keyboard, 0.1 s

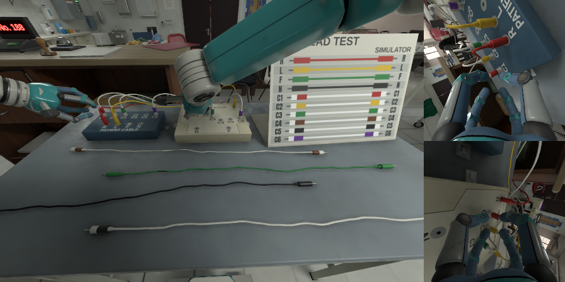R -52 222 424, -13 65 75, 59 -56 59, 29, tips 0 -21 123, 22 0 123, 0 21 123, -20 0 123. L -398 220 412, 40 62 67, 20 66 -73, 30, tips 0 22 123, 21 0 123, 0 -22 123, -20 0 123. Base. Head -2 41. Camera 1150, 0 66 75, 100 0 0

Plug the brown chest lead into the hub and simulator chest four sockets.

R> r2 s2 L> a1 r3 s2 x1
